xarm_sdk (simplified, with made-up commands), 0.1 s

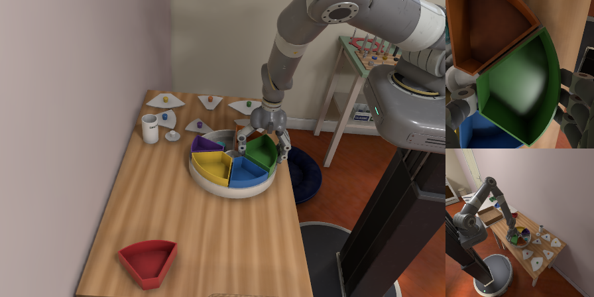R 408 -49 81, 0 1 -100, -99 -11 0, 104, tips 0 -66 176, 30 58 178, 0 62 178, -30 58 178. Camera 493 829 812, 4 -76 -65, -99 -13 9
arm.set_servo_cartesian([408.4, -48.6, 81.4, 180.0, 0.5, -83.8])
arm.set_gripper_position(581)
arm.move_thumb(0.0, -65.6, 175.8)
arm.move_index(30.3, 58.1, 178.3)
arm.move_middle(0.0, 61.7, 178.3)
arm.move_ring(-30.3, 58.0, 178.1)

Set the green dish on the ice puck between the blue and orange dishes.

arm.set_servo_cartesian([408.4, -48.5, 73.3, 180.0, 0.5, -83.8])
arm.set_gripper_position(498)
arm.move_thumb(0.0, -55.6, 176.1)
arm.move_index(30.3, 49.7, 178.3)
arm.move_middle(0.0, 57.5, 178.3)
arm.move_ring(-30.3, 52.7, 178.0)
